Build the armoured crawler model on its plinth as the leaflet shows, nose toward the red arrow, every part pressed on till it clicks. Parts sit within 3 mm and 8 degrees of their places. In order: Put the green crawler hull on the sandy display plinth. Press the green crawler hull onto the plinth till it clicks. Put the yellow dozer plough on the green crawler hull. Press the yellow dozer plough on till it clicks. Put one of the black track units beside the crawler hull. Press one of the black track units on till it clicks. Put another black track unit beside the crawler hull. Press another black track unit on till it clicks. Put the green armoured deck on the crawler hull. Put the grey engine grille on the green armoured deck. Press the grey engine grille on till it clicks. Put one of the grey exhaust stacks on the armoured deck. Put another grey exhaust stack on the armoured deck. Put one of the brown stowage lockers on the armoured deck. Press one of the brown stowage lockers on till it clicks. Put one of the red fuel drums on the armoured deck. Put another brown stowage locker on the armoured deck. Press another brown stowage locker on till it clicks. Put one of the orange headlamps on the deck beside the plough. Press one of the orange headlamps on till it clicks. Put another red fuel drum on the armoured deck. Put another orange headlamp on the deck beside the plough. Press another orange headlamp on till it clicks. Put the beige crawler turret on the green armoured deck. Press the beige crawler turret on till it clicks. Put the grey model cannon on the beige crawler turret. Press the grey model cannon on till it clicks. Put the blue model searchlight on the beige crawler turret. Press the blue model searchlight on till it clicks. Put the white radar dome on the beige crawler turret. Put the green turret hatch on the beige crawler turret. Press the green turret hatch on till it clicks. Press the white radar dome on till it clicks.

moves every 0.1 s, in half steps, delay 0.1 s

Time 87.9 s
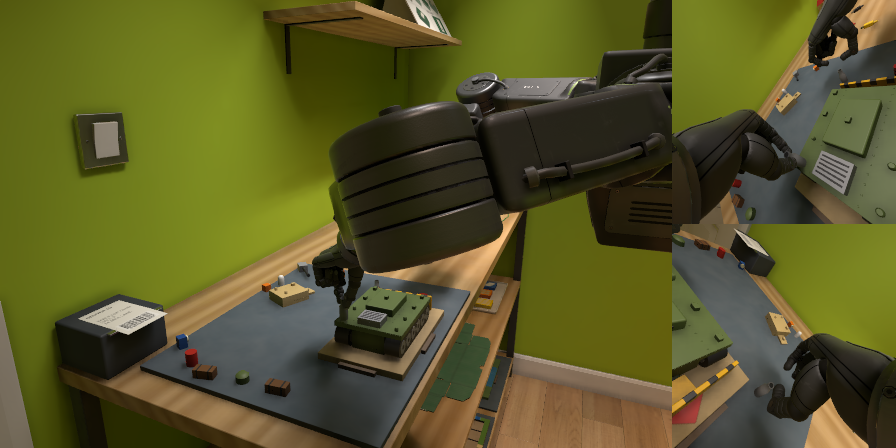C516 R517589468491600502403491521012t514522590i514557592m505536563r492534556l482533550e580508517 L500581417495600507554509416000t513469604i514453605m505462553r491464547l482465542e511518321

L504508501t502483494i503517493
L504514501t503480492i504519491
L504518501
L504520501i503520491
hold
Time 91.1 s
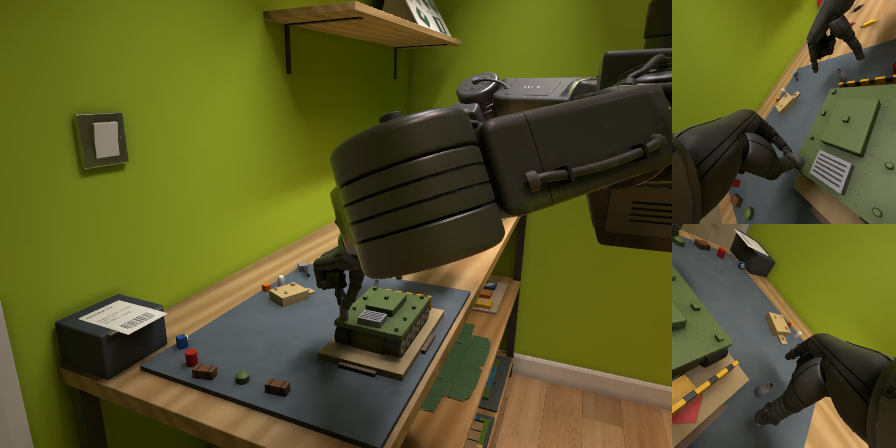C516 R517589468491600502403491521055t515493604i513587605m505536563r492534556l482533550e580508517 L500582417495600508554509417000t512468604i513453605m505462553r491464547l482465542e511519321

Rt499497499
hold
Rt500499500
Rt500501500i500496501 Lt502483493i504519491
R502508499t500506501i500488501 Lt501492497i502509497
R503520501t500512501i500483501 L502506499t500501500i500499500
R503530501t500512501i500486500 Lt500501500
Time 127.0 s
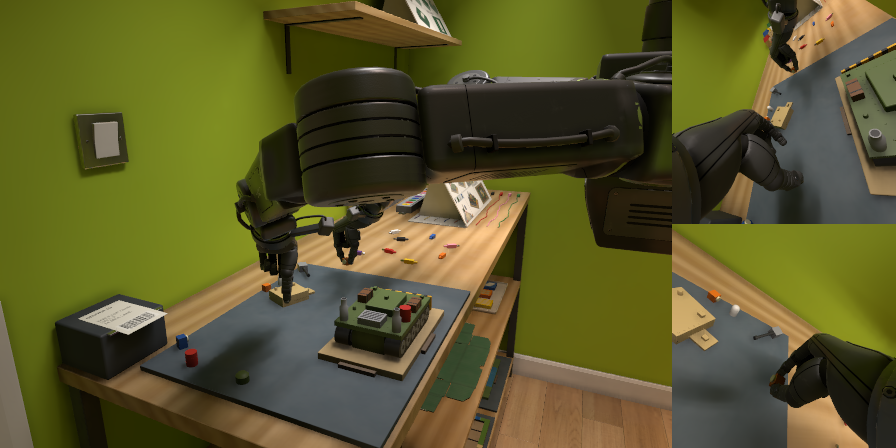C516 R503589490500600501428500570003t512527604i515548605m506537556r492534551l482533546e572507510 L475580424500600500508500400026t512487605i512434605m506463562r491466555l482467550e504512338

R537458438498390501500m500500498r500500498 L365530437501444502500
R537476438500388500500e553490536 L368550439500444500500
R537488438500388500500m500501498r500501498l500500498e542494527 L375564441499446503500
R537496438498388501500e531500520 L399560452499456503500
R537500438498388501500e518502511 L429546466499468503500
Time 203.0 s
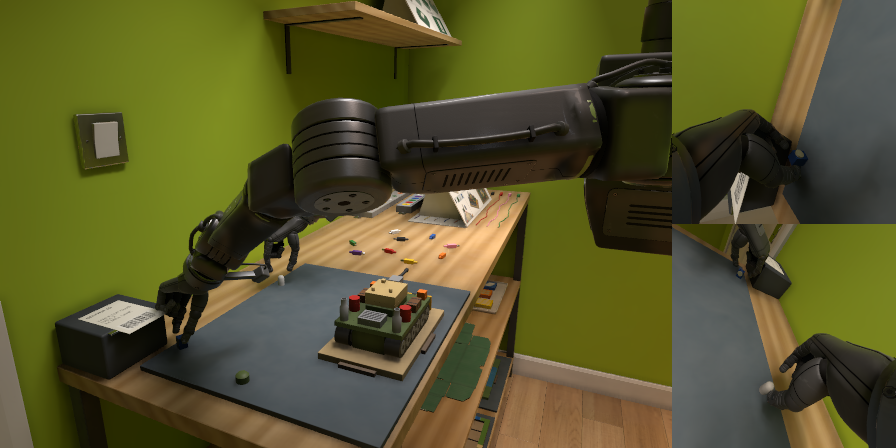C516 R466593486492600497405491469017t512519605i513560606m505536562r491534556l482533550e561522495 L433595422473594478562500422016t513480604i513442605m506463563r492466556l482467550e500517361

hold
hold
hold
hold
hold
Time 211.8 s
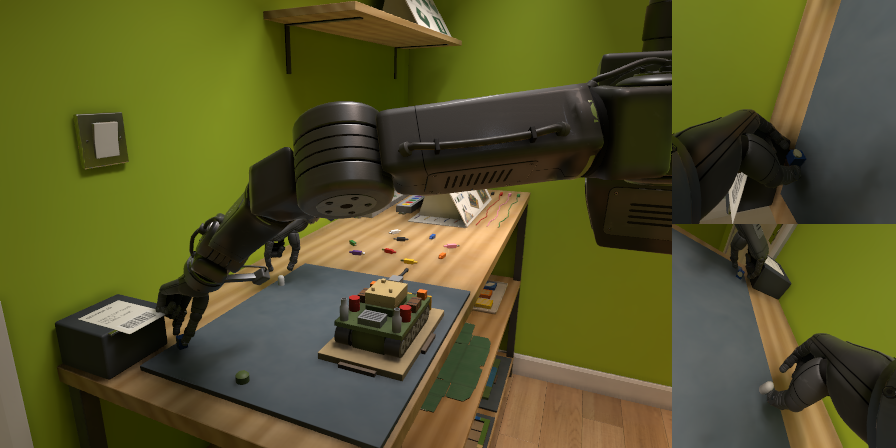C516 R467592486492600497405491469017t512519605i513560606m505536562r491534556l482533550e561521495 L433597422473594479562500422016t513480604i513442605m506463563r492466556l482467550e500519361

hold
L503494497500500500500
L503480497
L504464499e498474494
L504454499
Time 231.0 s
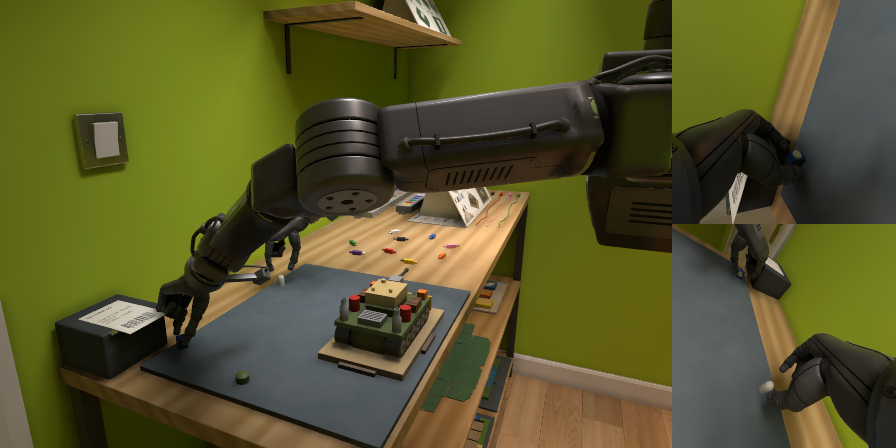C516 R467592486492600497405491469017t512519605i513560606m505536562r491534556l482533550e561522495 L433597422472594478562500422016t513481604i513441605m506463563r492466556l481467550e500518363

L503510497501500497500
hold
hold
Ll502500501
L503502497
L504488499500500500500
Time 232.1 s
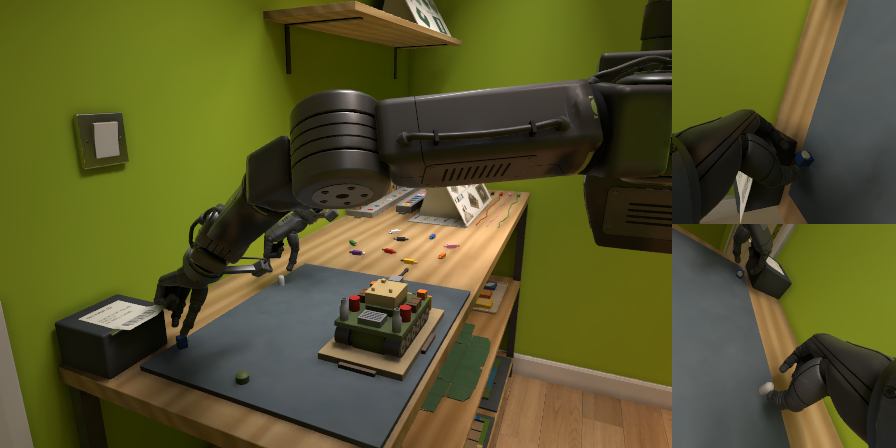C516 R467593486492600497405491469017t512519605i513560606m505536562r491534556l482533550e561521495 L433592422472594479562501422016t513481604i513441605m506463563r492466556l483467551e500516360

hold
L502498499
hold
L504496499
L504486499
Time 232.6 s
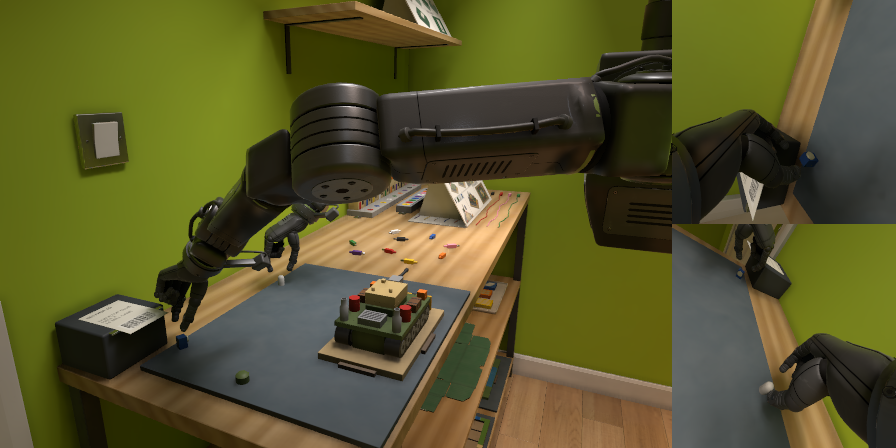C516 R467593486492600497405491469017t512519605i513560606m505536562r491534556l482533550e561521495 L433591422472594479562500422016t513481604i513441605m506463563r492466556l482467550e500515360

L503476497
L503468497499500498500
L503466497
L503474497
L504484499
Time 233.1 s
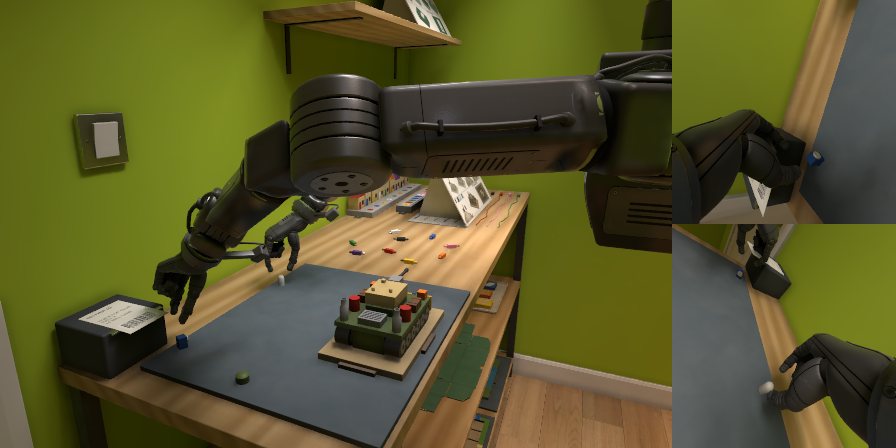C516 R467592486492600497405491469017t512519605i513560606m505536562r491534556l482533550e561521495 L433587422473594479562500421016t513481604i513441605m506463563r492466556l482467550e500512359

hold
hold
hold
L504516501
L504536501e500522519
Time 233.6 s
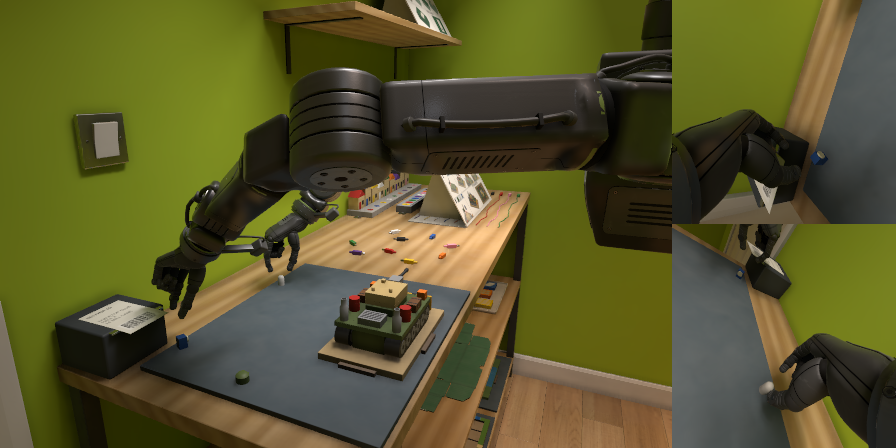C516 R467592486492600497405491469017t512519605i513560606m505536562r491534556l482533550e561521495 L433585422473594478562500422016t513481604i513441605m506463563r492466556l482467550e500511358

L504556499e501532523
L504566499e503538524
L504558499
L504544501
L503526497
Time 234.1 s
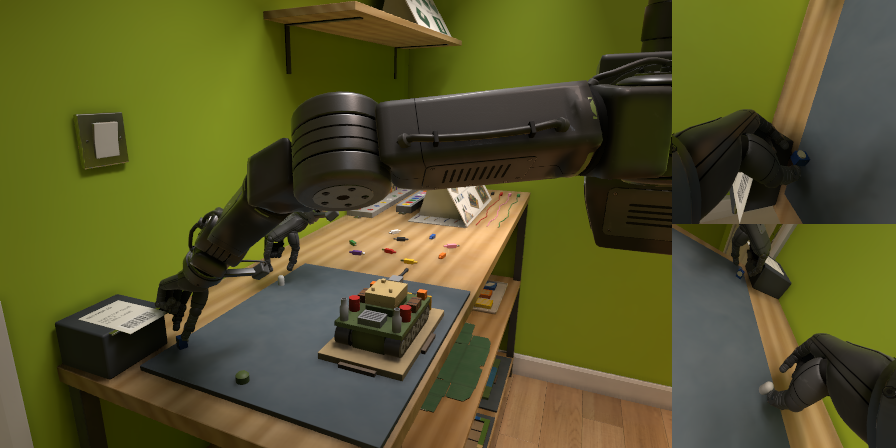C516 R467592486492600497405491469017t512519605i513560606m505536562r491534556l482533550e561521495 L433596422473594478562500421016t513480604i513441605m506463563r492466555l482467550e500517361

L504514499502500499500
hold
hold
hold
L503496497500500500500
L504480499l501501500
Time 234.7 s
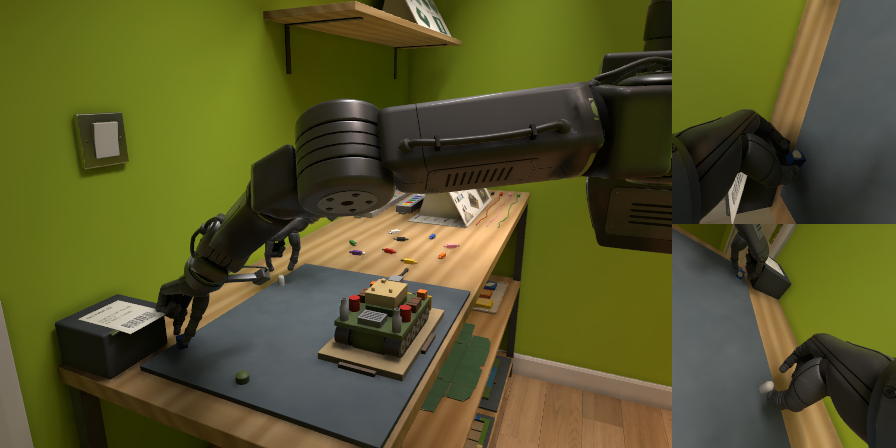C516 R467592486492600497405491469017t512519605i513560606m505536562r491534556l482533550e560522495 L433597422472594479562500421016t513481604i513441605m506463563r492466556l481467550e500519362

L504466499
L504454501
L506462498
Ll500499500
hold
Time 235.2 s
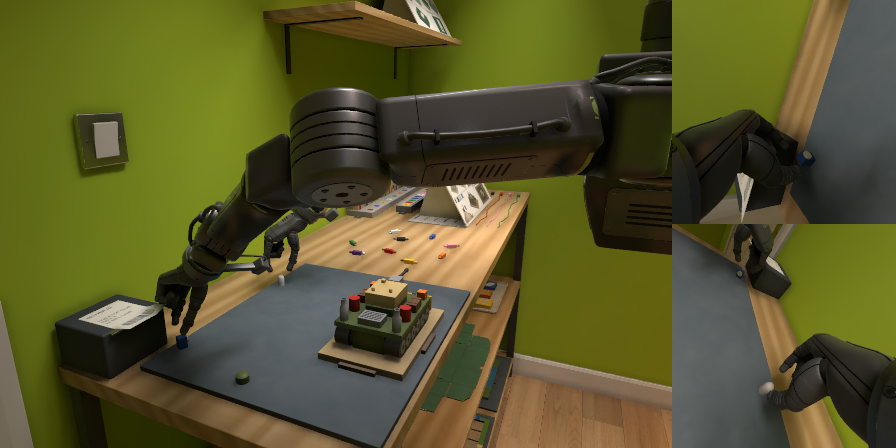C516 R467592486492600497405491469017t512519605i513560606m505536562r491534556l482533550e561521495 L433592422472594479562501421016t513481604i513441605m506463563r492466556l482468550e500515360

hold
hold
hold
L504486499
L504476499
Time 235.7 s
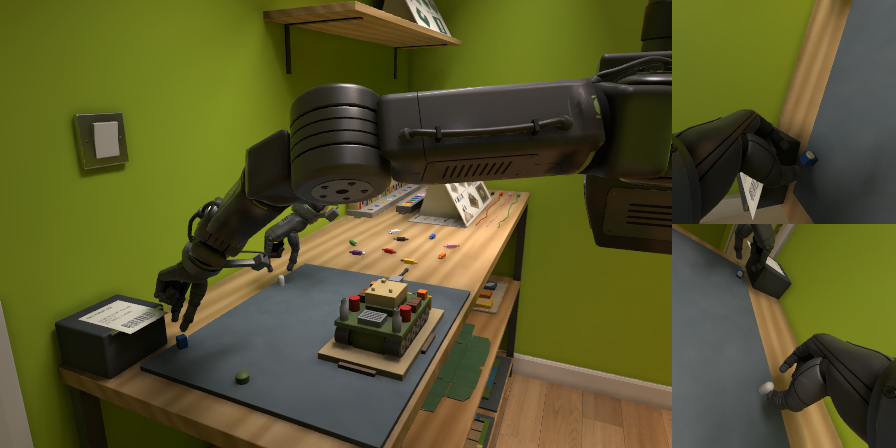C516 R467593486492600497405491469017t512519605i513560606m505536562r491534556l482533550e561521495 L433591422473594479562500421016t513481604i513441605m506463563r492466556l482467550e500515360

L504466499
L504466499499500498500e499480498
L503474497e501486502
Le500492506
L504494499500500500500
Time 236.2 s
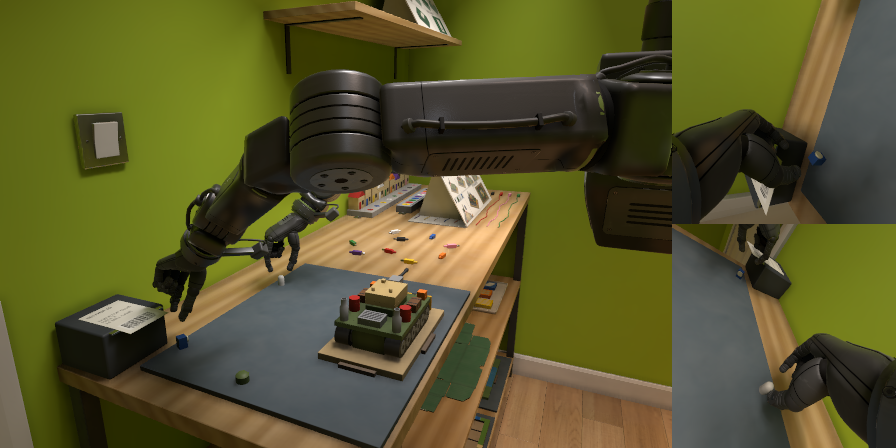C516 R467592486492600497405491469017t512519605i513560606m505536562r491534556l482533550e561521495 L433586422473594479562500421016t513481604i513441605m506463563r492466556l482467550e500511358

hold
hold
hold
L504516501
L503534501
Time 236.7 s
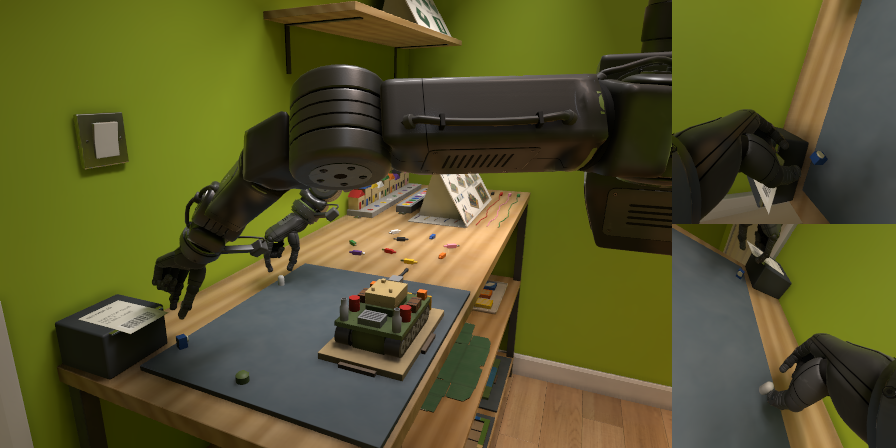C516 R467592486492600497405491469017t512519605i513560606m505536562r491534556l482533550e561521495 L433585422473594479562500421016t513481604i513441605m506463563r492466556l482467550e500511358

L503556501
L502564499
L504558499
L506544498
L505526496
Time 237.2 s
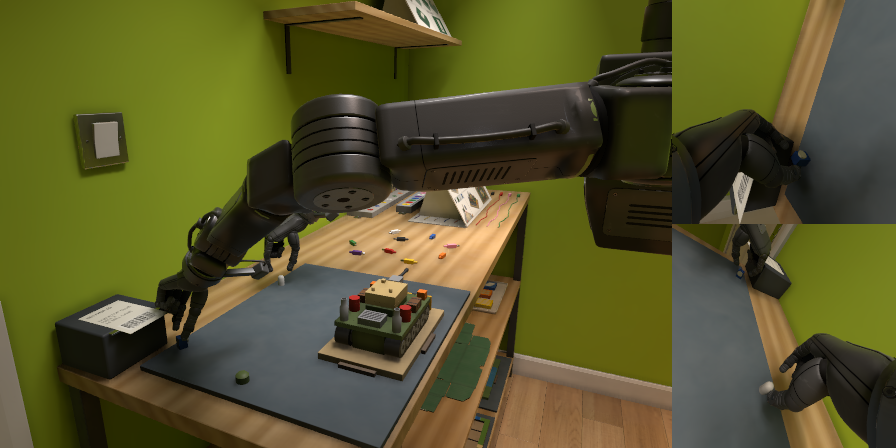C516 R467592486492600497405491469017t512519605i513560606m505536562r491534556l482533550e561521495 L433595422473594479562500421016t513480604i513441605m506463563r492466555l482467550e500517361

L503514497
hold
hold
L504496499
L504480499500500500500l501500501e498484501
L504466499l502501501
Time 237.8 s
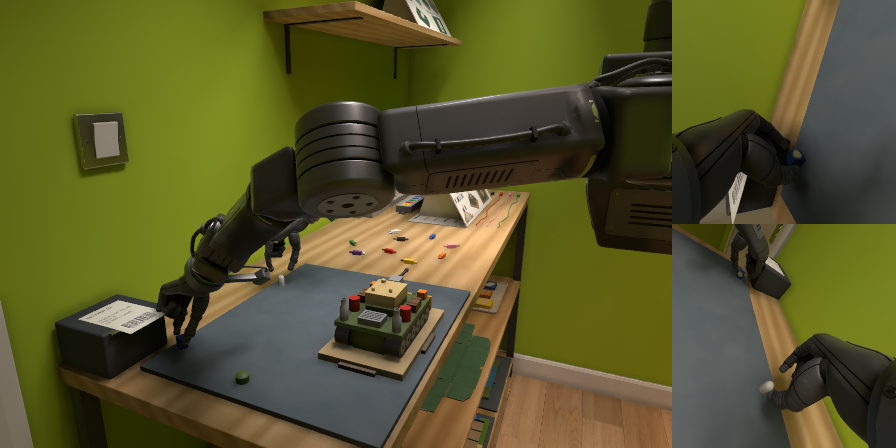C516 R467592486492600497405491469017t512519605i513560606m505536562r491534556l482533550e561522495 L433597422472594479562500421016t513481604i513441605m506463563r492466556l481467550e500519362

L504454499
L506462500l500500499
L506476500l500500499
hold
hold
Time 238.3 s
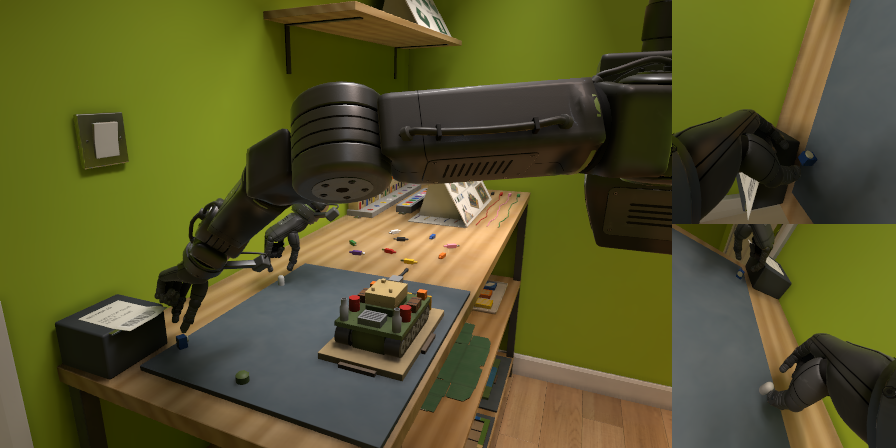C516 R467592486492600497405491469017t512519605i513560606m505536562r491534556l482533550e561521495 L433591422472594479562501421016t513481604i513441605m506463563r492466556l482467550e500514360

hold
hold
L504486499
L504476499
L504466499499500498500
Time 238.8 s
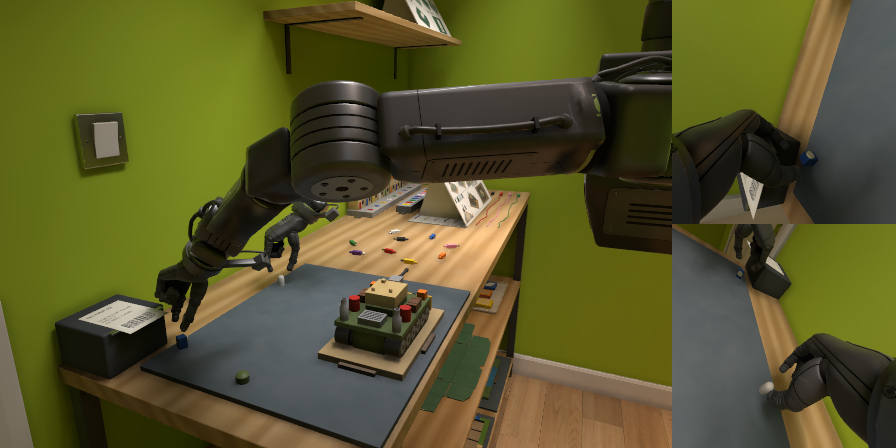C516 R467592486492600497405491469017t512519605i513560606m505536562r491534556l482533550e561521495 L433590422472594479562500421016t513481604i513441605m506463563r492466556l483468550e500514360

L503466497
L503474497
hold
hold
hold
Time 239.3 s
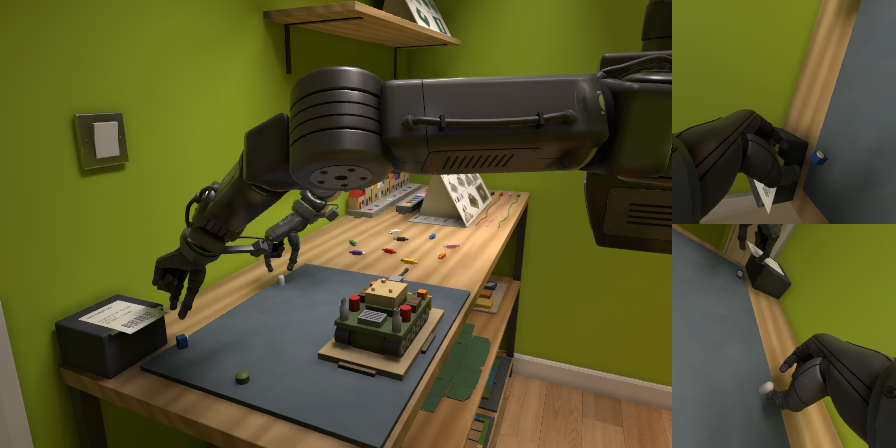C516 R467592486492600497405491469017t512519605i513560606m505536562r491534556l482533550e561521495 L433585422473594479562500421016t513481604i513441605m506463563r492466556l483468550e500511358

hold
L503516501
L503536501
L503556501
L502564499e502540527
L504558501e502536527
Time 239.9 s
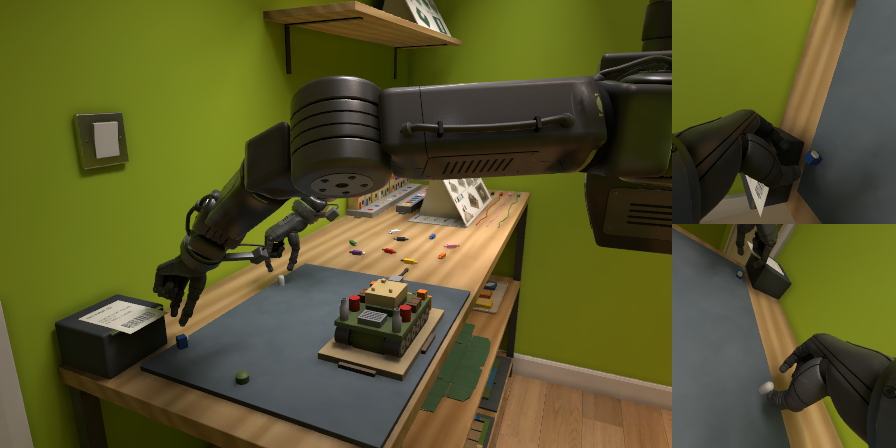C516 R467592486492600497405491469017t512519605i513560606m505536562r491534556l482533550e561521495 L433590422473594478562499421016t513481604i513441605m506463563r492466556l483468550e500514360

L506544500
L505526496
L503514497
Ll500499501
hold
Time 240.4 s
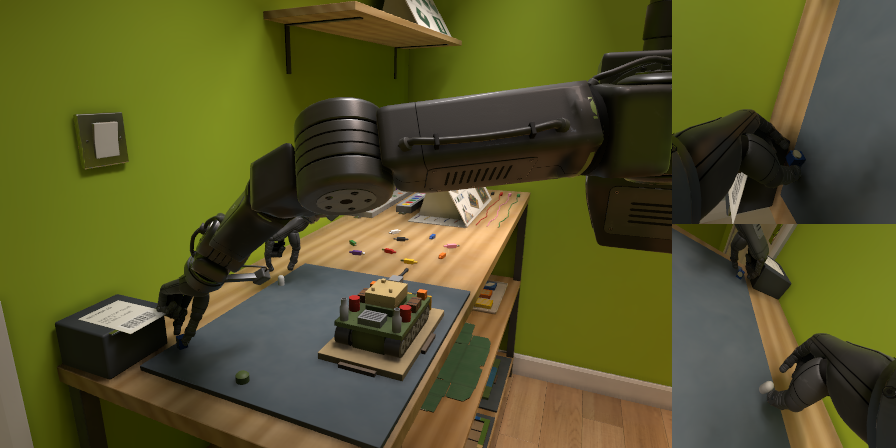C516 R467592486492600497405491469017t512519605i513560606m505536562r491534556l482533550e561521495 L433597422473594478562500421016t513481604i513441605m506463563r492466556l482468550e500518362

hold
L502494499
L504480499500500500500
L502466499l501500501
L504456501
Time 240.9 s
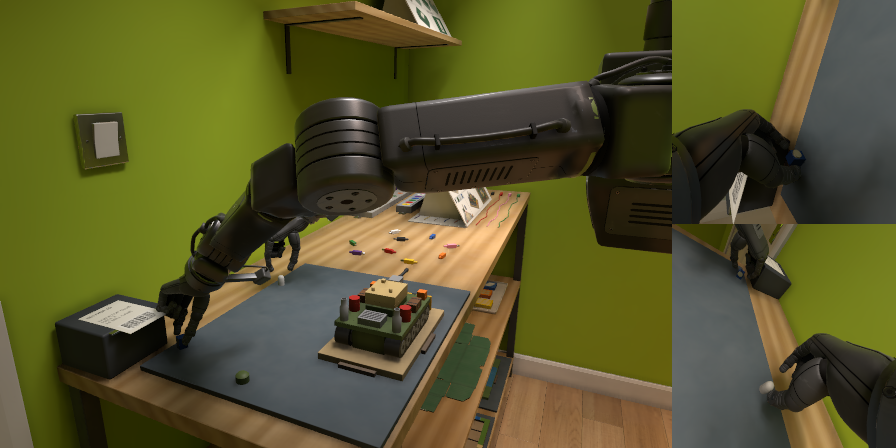C516 R467593486492600497405491469017t512519605i513560606m505536562r491534556l482533550e560522495 L433597422472594478562500421016t513481604i513441605m506463563r492466556l482467550e500518362

L506462500
hold
hold
hold
hold
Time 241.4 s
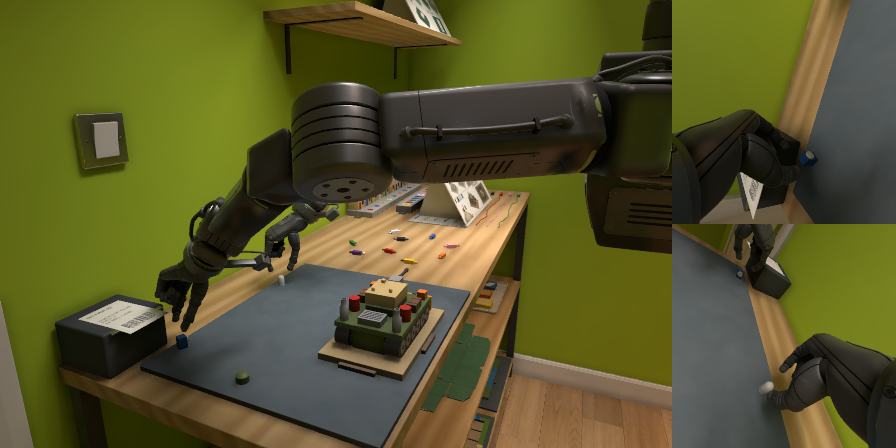C516 R467592486492600497405491469017t512519605i513560606m505536562r491534556l482533550e561521495 L433591422472594478562500421016t513481604i513441605m506463563r492466556l482467551e500515360

L504488499
L503476497499500498500
L503466497
L503464497501500497500
L504474499
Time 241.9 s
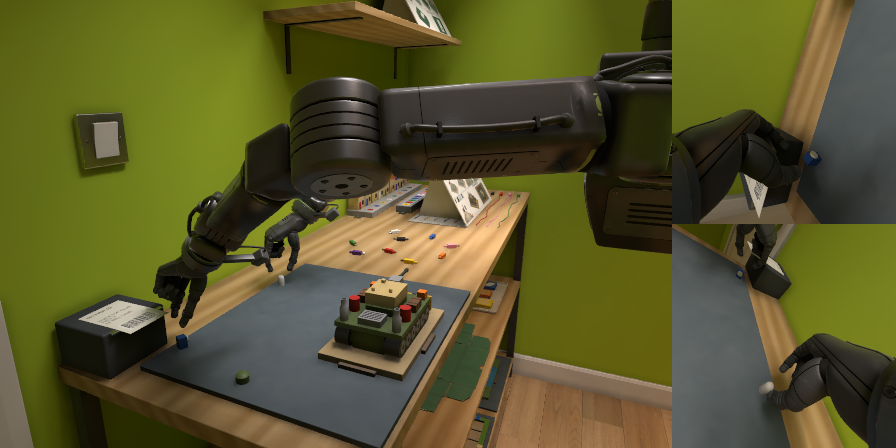C516 R467592486492600497405491469017t512519605i513560606m505536562r491534556l482533550e561521495 L433588422473594478562500421016t513481604i513441605m506463563r492466556l482467551e500513359

hold
hold
hold
hold
L504516499
L504534499501498502500e500516519
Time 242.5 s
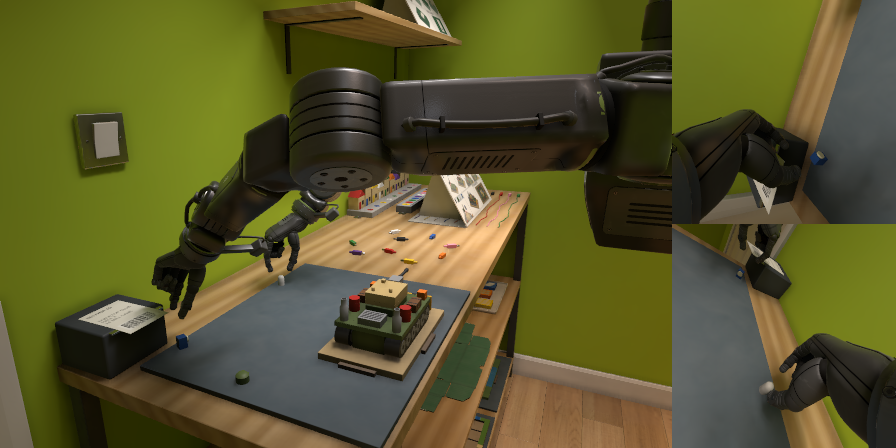C516 R467592486492600497405491469017t512519605i513560606m505536562r491534556l482533550e561521495 L433585422473594479562500421016t513481604i513441605m506463563r492466556l482467551e500511358

L504556499e500532525
L504564499
R504498499 L504560501
L504544501
hold
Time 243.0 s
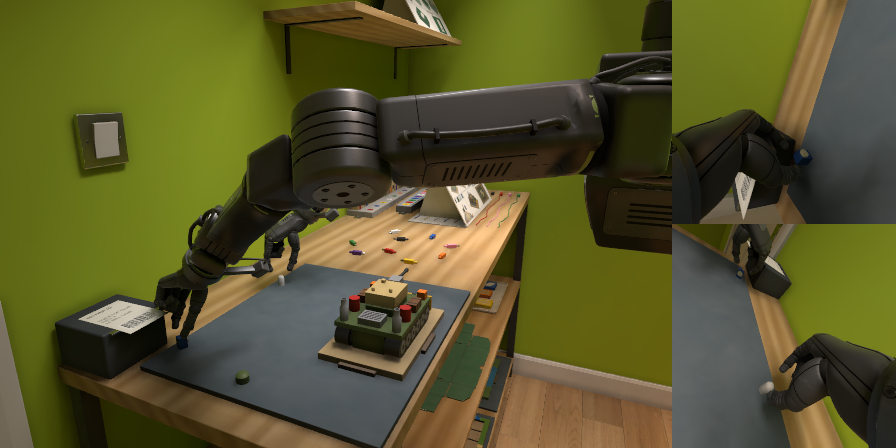C516 R467592486492600497405491469017t512519605i513560606m505536562r491534556l482533550e561521495 L433595422473594479562500422016t513481604i513441605m506463563r492466555l482467551e500517361

hold
L503510497
hold
L503510497l501500500
hold
L503502497
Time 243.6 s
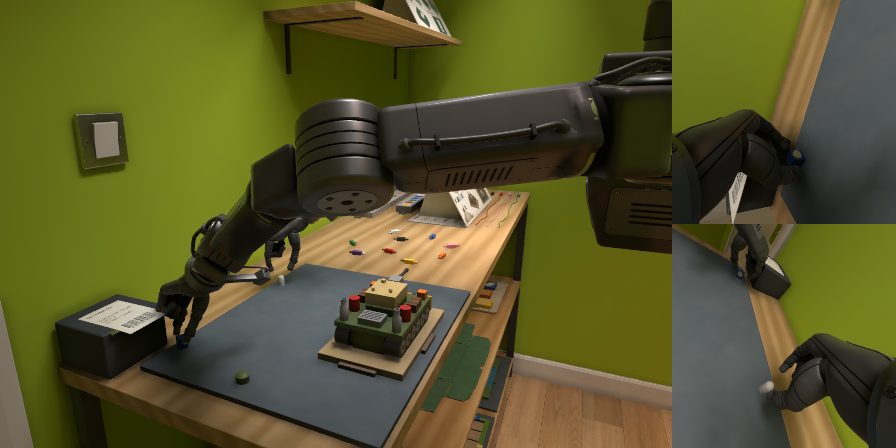C516 R467592486492600497405491469017t512519605i513560606m505536562r491534556l482533550e560522495 L433597422472594479562501422016t513481604i513441605m506463563r492466556l482467550e500519362

L504488499500500500500
L504472499
L504458499l501501501
L506458500
L506470500
Ll500499500
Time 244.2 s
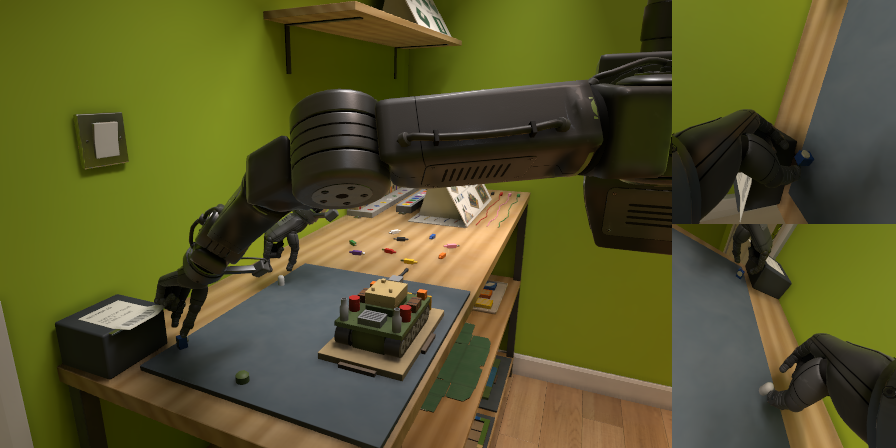C516 R466592486492600497405491469017t512519605i513560606m505536562r491534556l482533550e561521495 L433592422472594479562501422016t513481604i513441605m506463563r492466556l483468551e500516360

hold
hold
hold
L504486499
L504476499499500498500
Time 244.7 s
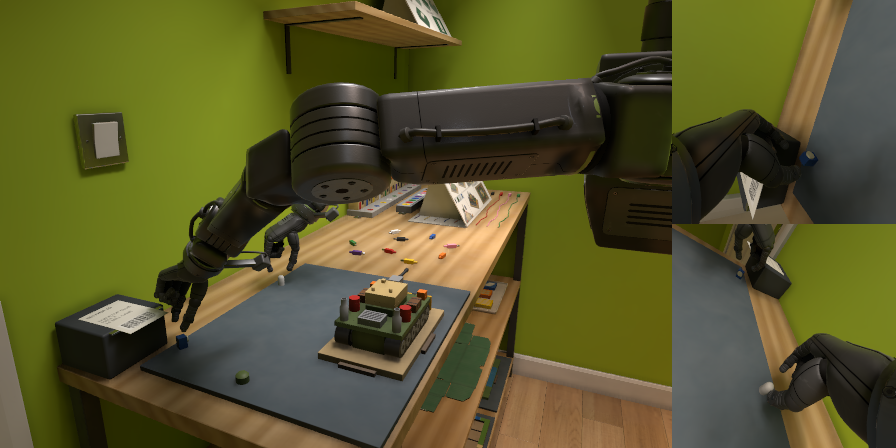C516 R467592486492600497405491469017t512519605i513560606m505536562r491534556l482533550e561521495 L433591422472594479562501422016t513481604i513441605m506463563r492466556l482467550e500515360

L503466497
L503466497
L503474497
hold
hold
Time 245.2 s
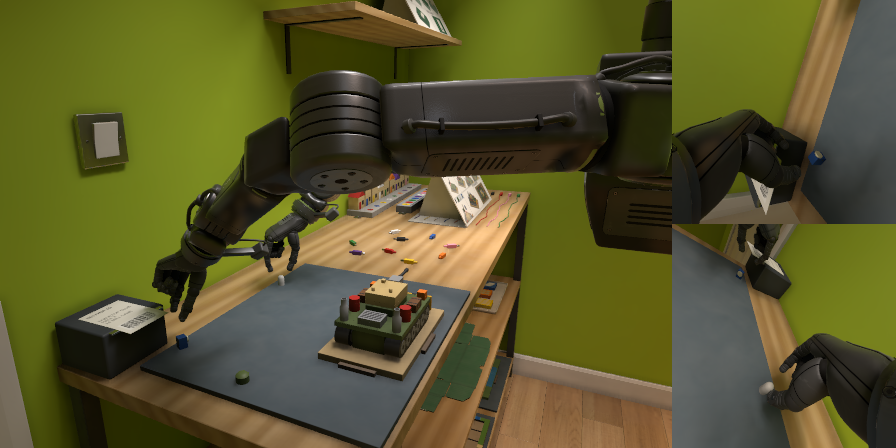C516 R467592486492600497405491469017t512519605i513560606m505536562r491534556l482533550e561521495 L433586422473594478562500422016t513481604i513441605m506463563r492466556l482467551e500512358

hold
hold
L504516501e498510515
L503536501502502499500e500522519
L503556501e501530525
L502564499e501542525
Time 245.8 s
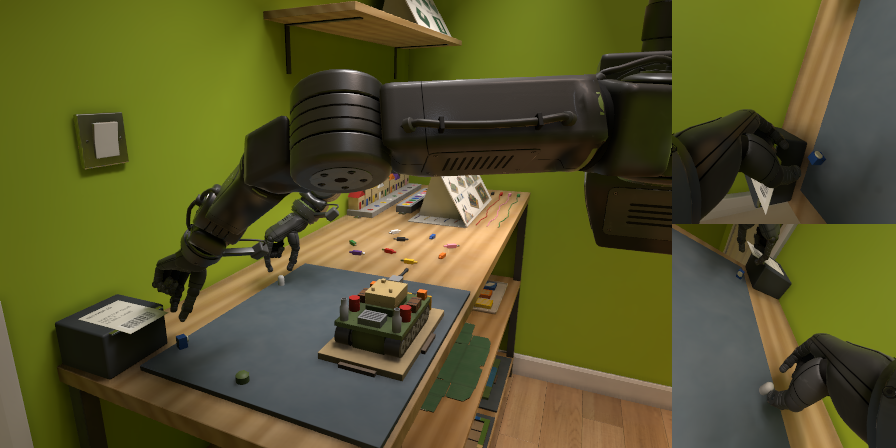C516 R467592486492600497405491469017t512519605i513560606m505536562r491534556l482533550e561521495 L433587422473594479562500422016t513481604i513441605m506463563r492466556l482467551e500512359

L504558499500500500500
L504544499
L505526496
hold
hold
